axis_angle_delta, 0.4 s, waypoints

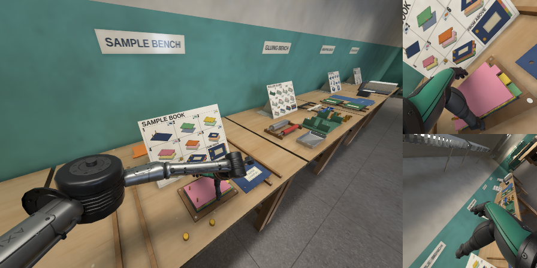R 202 -319 1459, 90 44 8, 41 -89 20, 96, tips 15 -12 123, 21 106 124, 4 106 125, -13 107 122, -28 104 102. L 499 -77 859, -8 14 -99, -89 -45 1, 96, tips 15 21 118, 21 -114 119, 4 -114 121, -13 -118 115, -28 -115 95. Base. Camera 139 -9 1337, 85 -9 -53, -10 -100 1

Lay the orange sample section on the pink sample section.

left position: 0.0 0.5 2.3; thumb: 0.0 0.0 0.0; index: 0.0 0.0 0.0; middle: 0.0 0.1 0.0; ring: 0.0 0.3 0.2; little: 0.0 0.3 0.2
